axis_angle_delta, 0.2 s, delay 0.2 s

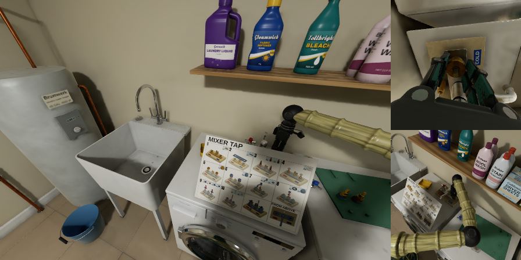R 679 -545 943, 0 -1 -100, -65 76 0, 39. Base. Camera 139 -10 1478, 82 -9 -56, -11 -99 0

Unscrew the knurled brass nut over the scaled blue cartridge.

position: 0.0 -0.1 0.0; rotation: 0.01 0.01 1.00 47.4; gripper: 3.0
base: 0.0 0.0 0.0
